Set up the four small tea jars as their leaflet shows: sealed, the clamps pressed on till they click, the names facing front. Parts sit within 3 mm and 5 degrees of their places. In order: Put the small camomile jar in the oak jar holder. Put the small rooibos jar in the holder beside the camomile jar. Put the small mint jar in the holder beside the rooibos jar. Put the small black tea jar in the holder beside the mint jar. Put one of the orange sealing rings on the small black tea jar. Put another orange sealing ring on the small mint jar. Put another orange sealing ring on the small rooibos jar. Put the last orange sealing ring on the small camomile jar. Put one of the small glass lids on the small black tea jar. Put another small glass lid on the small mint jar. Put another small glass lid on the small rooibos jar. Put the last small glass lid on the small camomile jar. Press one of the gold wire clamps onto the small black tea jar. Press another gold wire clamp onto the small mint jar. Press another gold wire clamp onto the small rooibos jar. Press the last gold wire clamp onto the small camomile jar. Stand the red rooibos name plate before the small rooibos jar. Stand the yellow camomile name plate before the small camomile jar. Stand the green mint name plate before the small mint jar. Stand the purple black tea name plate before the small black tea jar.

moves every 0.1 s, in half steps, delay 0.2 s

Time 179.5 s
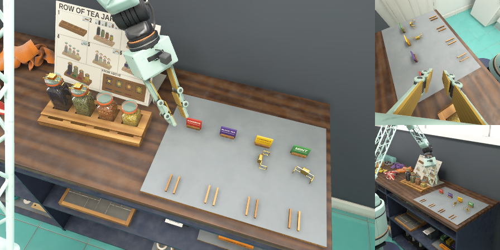C552 R508679396541586470427511432035e447516350

R607524467480458482500
R608526470479460484500
R609526468481464485500
R608526470485468487500
R603524469490476490500
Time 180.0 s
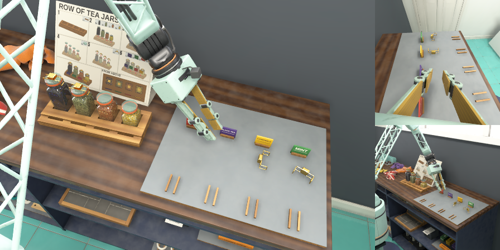C552 R536685388560575473455503411036e458521354

R598524471493484492500
R580522477
R559520481498496496500
R538520490499496497500
R524518495
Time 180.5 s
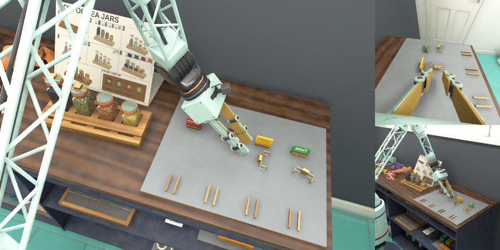C552 R558691381566571476466499406035e473526355

R508510498
R503504499501500498500
hold
hold
hold
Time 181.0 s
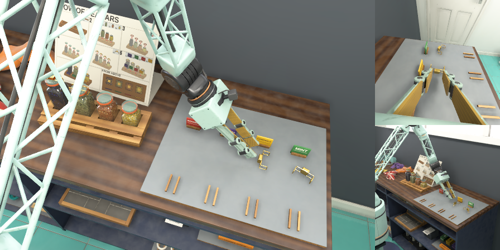C552 R561693380567571477467500406035e475528355

R507508500
R515518497
R526528494500502500500
R530530492
R526526492
R516518493
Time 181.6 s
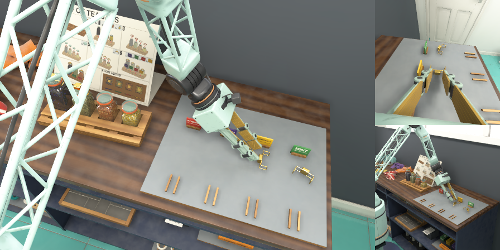C552 R567699379566571476466500406035e480532358

R506506497
hold
hold
hold
hold
